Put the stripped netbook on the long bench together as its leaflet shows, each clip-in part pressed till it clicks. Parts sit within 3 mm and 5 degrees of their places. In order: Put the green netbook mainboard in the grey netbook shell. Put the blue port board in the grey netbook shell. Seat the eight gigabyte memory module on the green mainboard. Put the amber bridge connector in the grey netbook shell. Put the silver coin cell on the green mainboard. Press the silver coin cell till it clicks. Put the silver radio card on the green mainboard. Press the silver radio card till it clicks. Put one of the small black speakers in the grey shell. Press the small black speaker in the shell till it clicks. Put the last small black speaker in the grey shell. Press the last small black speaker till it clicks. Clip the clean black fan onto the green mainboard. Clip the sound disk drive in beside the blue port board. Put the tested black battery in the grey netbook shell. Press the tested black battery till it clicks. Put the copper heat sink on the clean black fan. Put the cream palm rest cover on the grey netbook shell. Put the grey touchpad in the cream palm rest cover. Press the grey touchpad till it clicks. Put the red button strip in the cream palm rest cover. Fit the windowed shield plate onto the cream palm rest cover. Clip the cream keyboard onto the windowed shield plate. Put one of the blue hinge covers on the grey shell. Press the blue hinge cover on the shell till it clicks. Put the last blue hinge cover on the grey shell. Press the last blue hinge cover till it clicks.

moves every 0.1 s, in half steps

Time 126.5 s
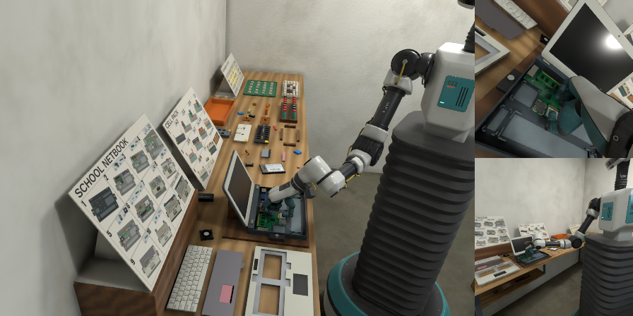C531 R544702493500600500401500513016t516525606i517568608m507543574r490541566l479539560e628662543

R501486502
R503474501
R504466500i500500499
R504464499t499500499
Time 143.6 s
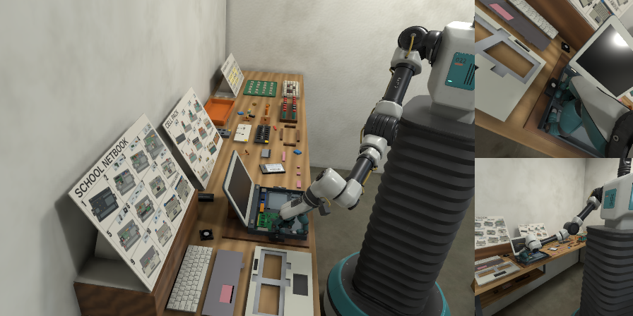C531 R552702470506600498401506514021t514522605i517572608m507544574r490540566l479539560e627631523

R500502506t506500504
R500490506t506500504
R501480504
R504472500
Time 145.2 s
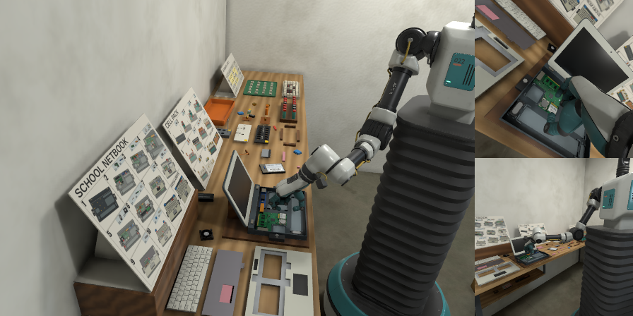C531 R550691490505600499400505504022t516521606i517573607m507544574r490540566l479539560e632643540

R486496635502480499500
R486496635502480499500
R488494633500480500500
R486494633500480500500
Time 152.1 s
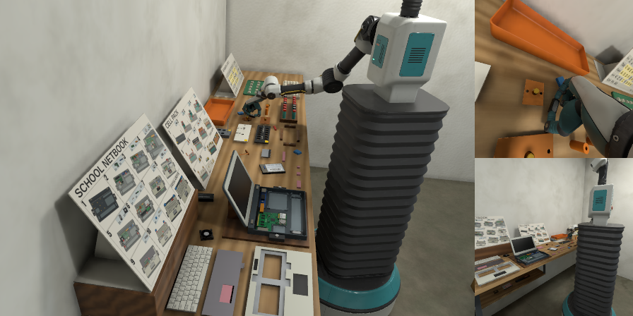C531 R530706715504600497415505553017t517524606i517569607m507544572r490540563l479539557e624639679

Rt501508498i501492498m500500497r500500497l501501497
Rt501510497i502490497m500500497
Rm500500497r500500497l500500498
Rt501511497i502489496m500500497r500501497l500500498
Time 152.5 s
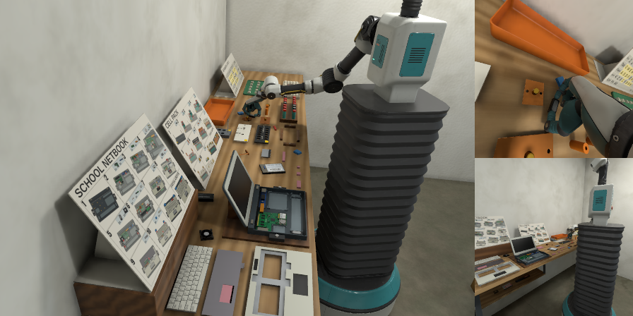C531 R530706715504600497415505553017t517524606i518569608m507544568r490540560l479540554e624639679

Rm500500497l500500498
Ri501489495m500500497r500501498l500501498
hold
Rt501511496m500501498r500501498l500501499
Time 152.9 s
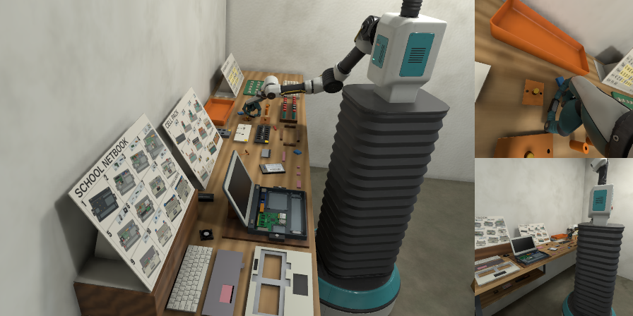C531 R530705715504600497415505553017t517524607i517568608m507544564r490541557l479541552e624639679

R501494497
R501478497
R501456497
R509426490500498500500
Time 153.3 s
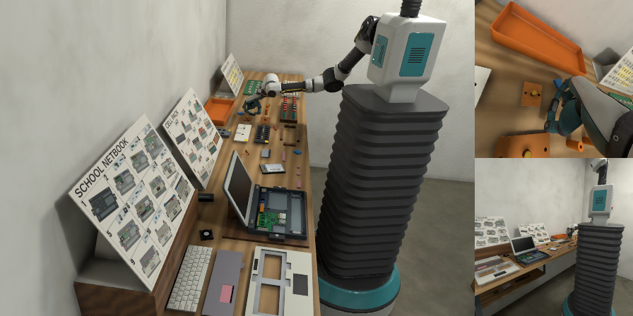C531 R530702715504600497415505553017t517524607i517568608m507545563r490542556l478541551e625638680

R525410476500496500500
R554424450500490500500
R579456426500484500500
R597486411499480498500
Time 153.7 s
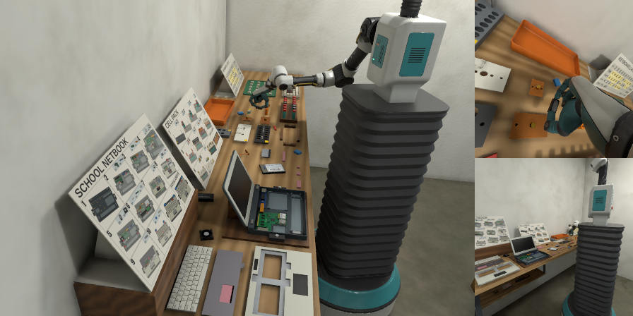C531 R539690707504600498412505548017t517524607i517568608m507545563r490542556l478541551e639635689

R600494407499480498500
R601498405499480498500
R601498405497480499500
R601498405497478499500
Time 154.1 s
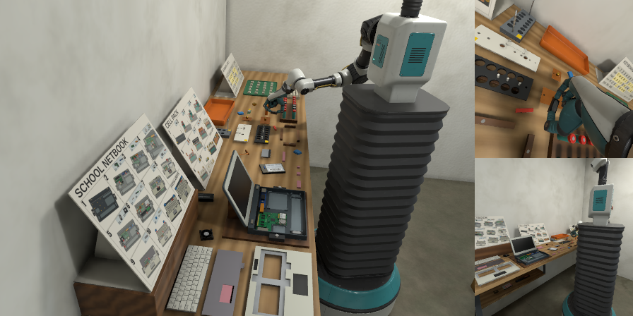C531 R557689690505600499407505536017t517524607i517568608m507545563r490542556l478541551e658633692

R599498405497478499500
R599498405500480500500
R594498409500480500500
R585500419499482498500
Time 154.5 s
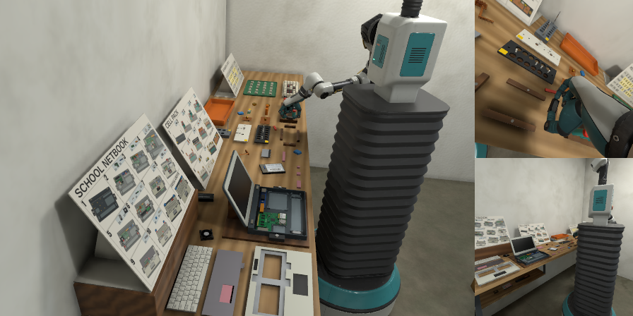C531 R578689671504600500403504522017t517524607i517568608m507545563r490542556l478541551e676633685

R567498434499486498500
R538498460
hold
R500500496
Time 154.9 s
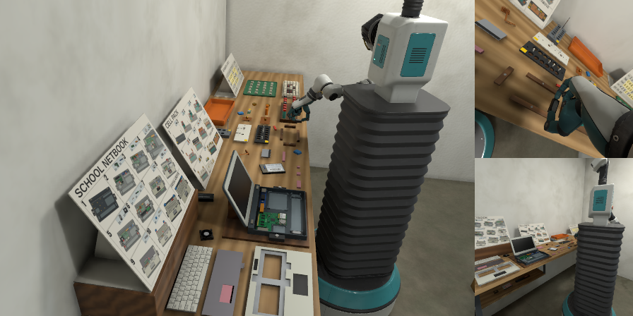C531 R586689665505600500402505518017t517524607i517568608m507545563r490542556l478541551e686635676

hold
hold
R499498496500498500500
hold
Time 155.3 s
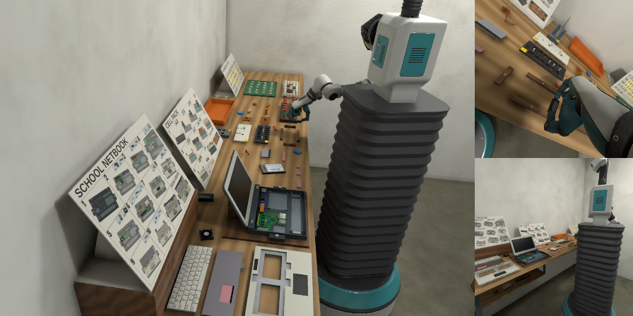C531 R586689665505600499402505517017t517524607i517568608m507545563r490542556l478541551e686635676

B501504500
B503511500
B505519500
B507526500
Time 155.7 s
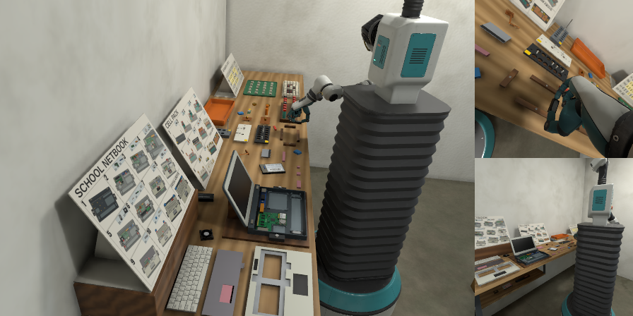C531 R585689660505600499402505517017t517524607i517568608m507545563r490542556l478541551e685635671

B509534501
B511541501
B513548501
B515554500
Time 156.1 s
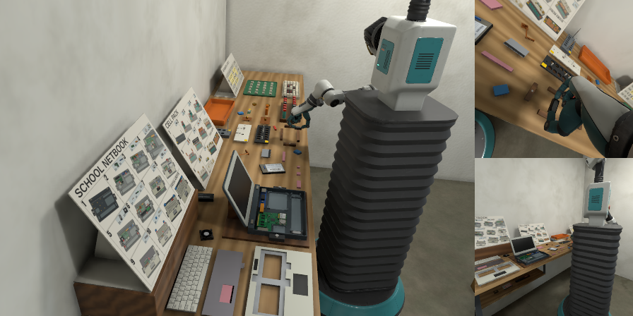C531 R582689641505600499402505517017t517524607i517568608m507545563r490542556l478541551e683635654

B516559501
B517564501
B518566501
B519569501
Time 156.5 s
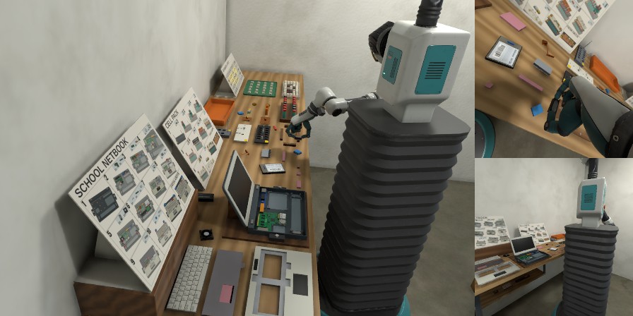C531 R578689618505600499401505516017t517524607i517568608m507545563r490542556l478541551e679635629

B520572501
B519573501
B519573501
B519572501
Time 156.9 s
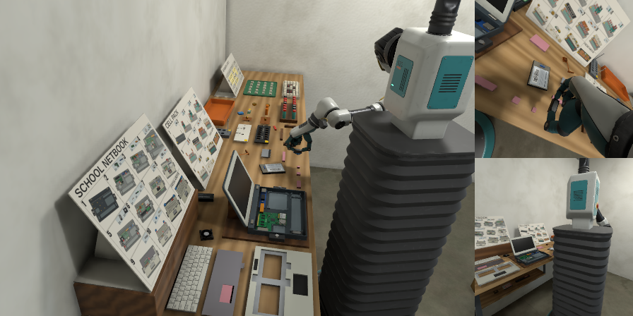C531 R574689586505600499401505516017t517524607i517568608m507545563r490542556l478541551e674635598

B519569501
B518567501
B518565501
B516560501
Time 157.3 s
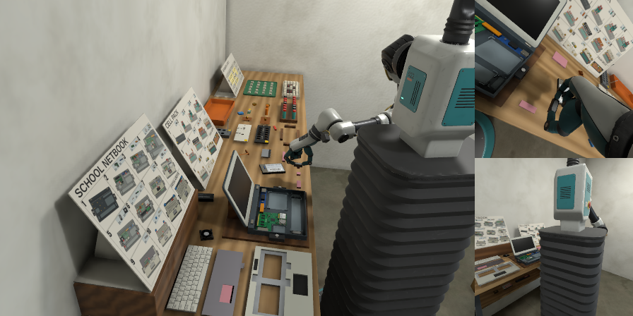C531 R569689554505600499401505516017t517524607i517568608m507545563r490542556l478541551e670634571

B515555501
B513549501
B512542500
B510536500
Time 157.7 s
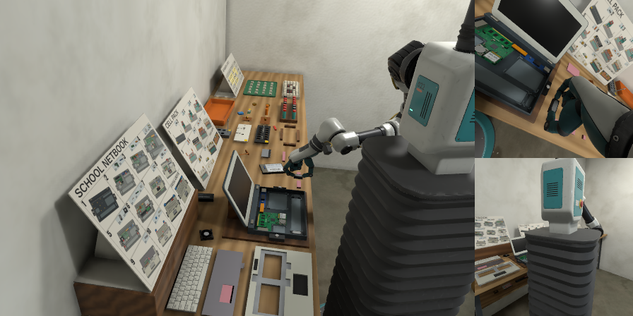C531 R566689534505600500401505516017t517524607i517568608m507545563r490542556l478541551e666634549

B507528500
B505521501
B504513500
hold
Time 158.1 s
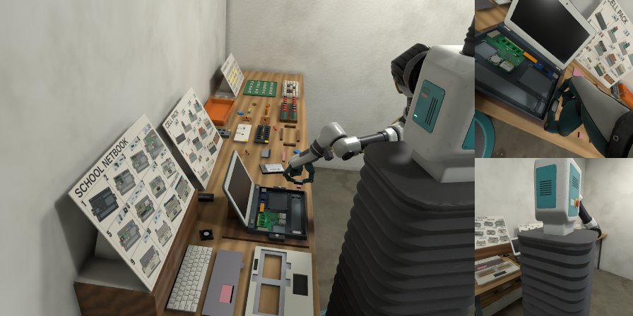C531 R565689526505600500401505515017t517524607i517568608m507545563r490542556l478541551e665634540

hold
hold
hold
hold
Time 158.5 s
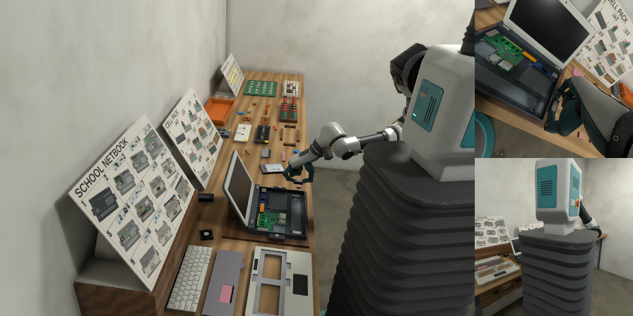C531 R565689527505600499401505515017t517524607i517568608m507545563r490542556l478541551e665634539

hold
hold
hold
hold
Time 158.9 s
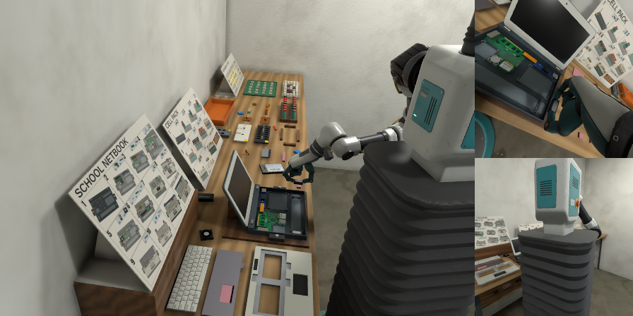C531 R565689526505600499401505516017t517524607i517568608m507545563r490542556l478541551e665634539

R499502498
R495520493491498499500
R494540489485496499500
R495552491
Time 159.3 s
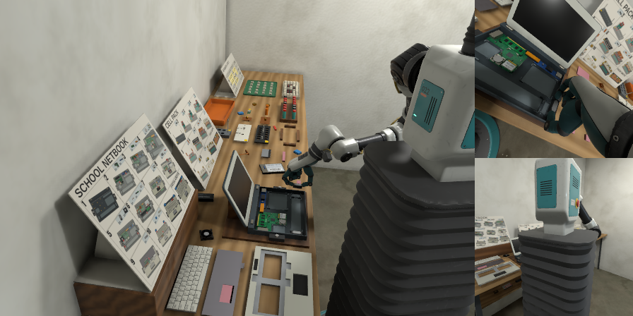C531 R565694525506600494401506514017t517524607i517568608m507545563r490542556l478541551e665634540

R497550493
R498532494
R499514496500500500500
hold
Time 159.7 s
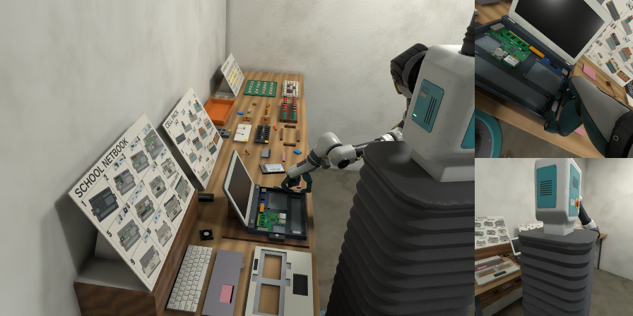C531 R564700525505600493401506513017t517524607i517568608m507545563r490542556l478541551e664637535

Rt499511495i502489496m500500499r499501500l500501499
hold
hold
hold
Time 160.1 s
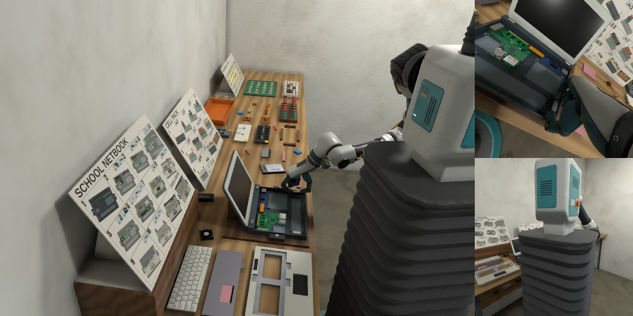C531 R564700525505600492401506513017t516525606i517569609m507545562r490543556l478542551e664637536

R497498497
hold
hold
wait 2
R499502498503506501500
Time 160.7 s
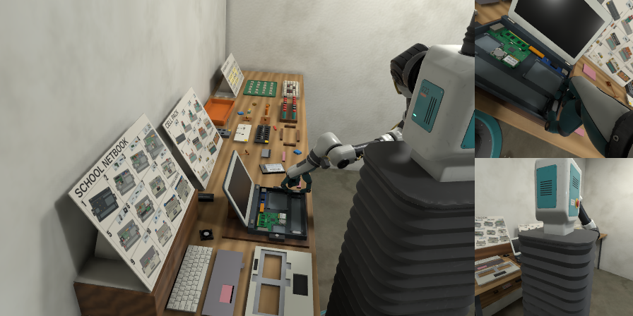C531 R564700525505600492401506513017t516525606i517569609m507545562r490543556l478542551e664637536

R501504497506510504500
R502506495
R500506496
R499508498t502510496
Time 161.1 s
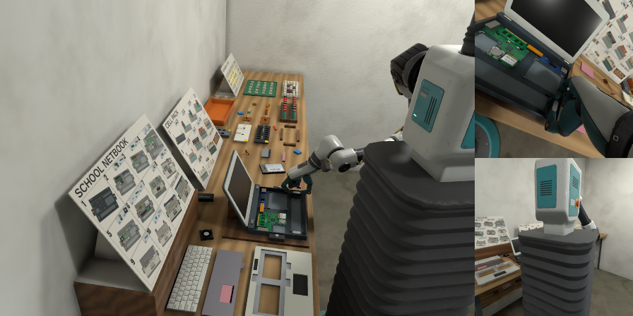C531 R565701525503600495402504518017t516525606i517569609m507545562r490543556l478542551e666639531

R497498499
R499498498
hold
hold
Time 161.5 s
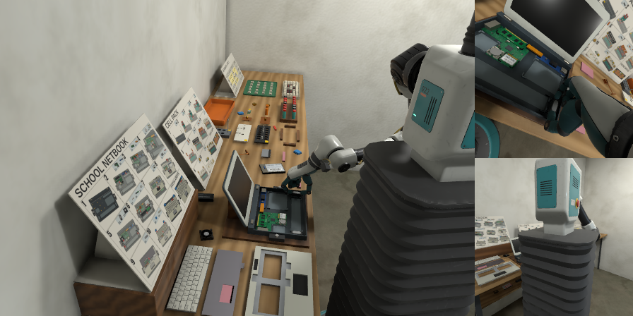C531 R564701525503600495402504518017t517524606i517569609m507545562r490543556l478542551e665639531

hold
hold
Rt500510497
Rt500505499i501494498
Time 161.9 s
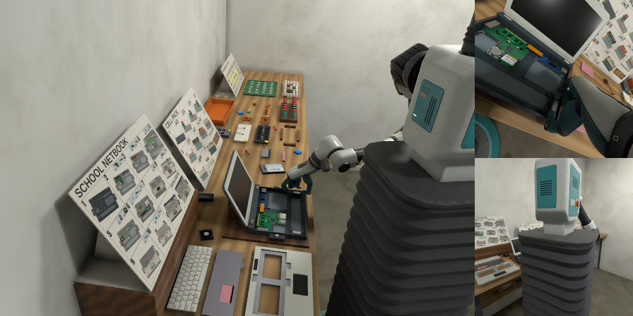C531 R565701525503600495402504518017t517525606i517569609m507545562r490543556l478542551e666639531

Rt500499500i500501500
Rt500497500i500502500
Rt500496500i500503500
Rt500497500
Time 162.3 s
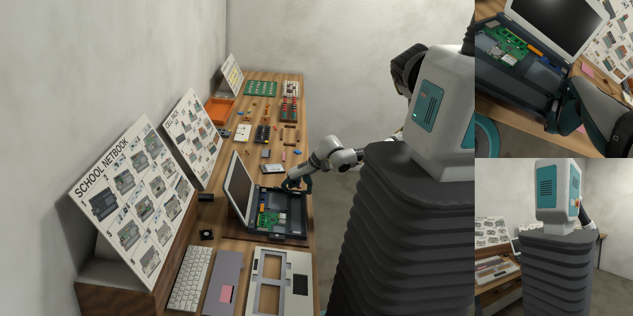C531 R565701525503600495402504518020t517523606i517571609m507545562r490543556l478542551e666639531

hold
R496496500
R487490500502498499500
R477488500506496498500
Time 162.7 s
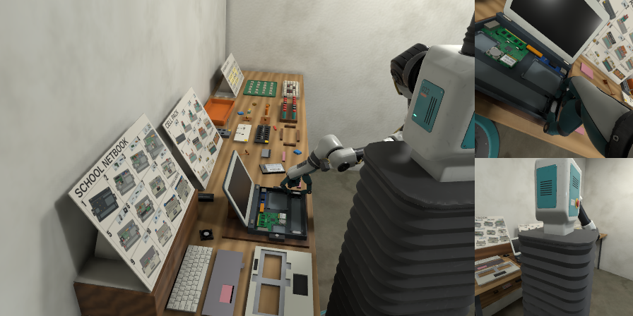C531 R564700525504600495402504517022t517521606i517572609m507545562r490543556l478542551e665639531

R467492502507492497500t500501500i500501499m500499505r500499504l500499501
R471496502507494497500m500498507l501498505
Rm500499508r501497504l500498504
Rm500500506r500499505l501499506
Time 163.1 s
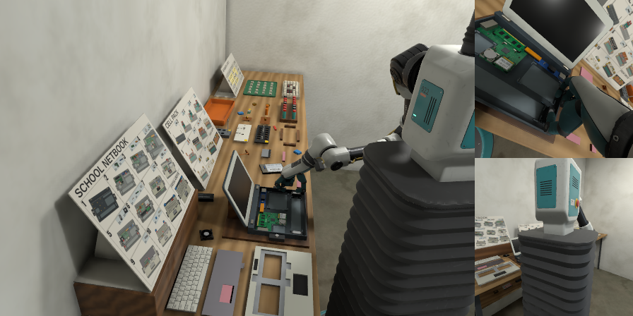C531 R559700526505600499401505514021t517522606i517573608m507543570r490540561l478540555e660641531

R499498498m500500504r500499505
Ri499499500m500500503r500500504l501499504
Rl500500502
R497502497500498500500r500500501l500500501
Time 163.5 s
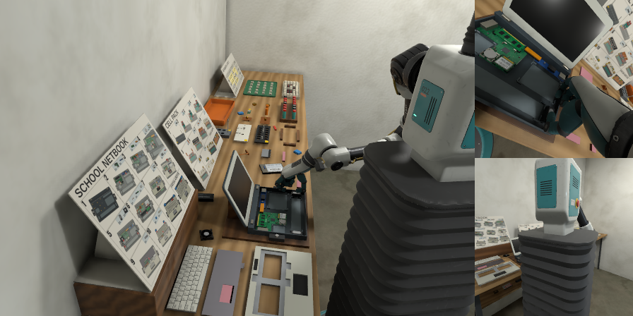C531 R559700526505600499401505514020t517522606i517572608m507543574r490540565l479539559e660641531

R496506495
R497512497
R499516496
R499520498
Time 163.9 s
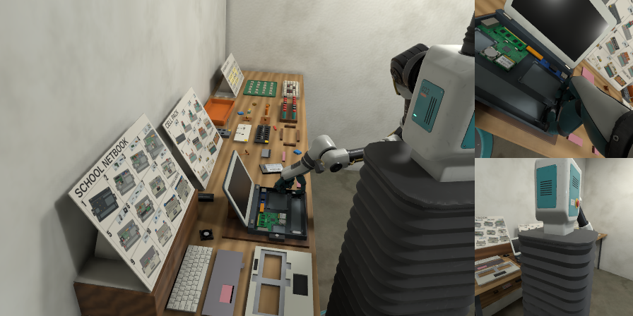C531 R559701525505600499401505513020t517522605i517572608m507543574r490540566l479539559e660642530

R499524498
R498526501t500499502
R498528501
R498530501t501498503
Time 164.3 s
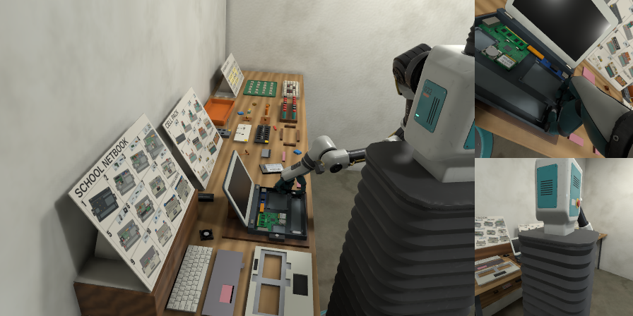C531 R559702525505600500401505513020t516523604i517572608m507543574r490540566l479539559e659642529

hold
Rt502498504
R499528503
R501518502
